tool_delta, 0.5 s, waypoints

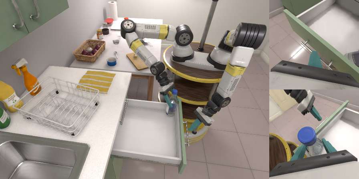R 262 804 742, 45 79 -42, -69 0 -73, 65. L 352 869 572, -50 85 -20, -36 0 93, 0. Camera 1579, 0 68 74, 100 1 0

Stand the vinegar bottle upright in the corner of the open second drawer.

R490488518500501501490 L500500500500500500501
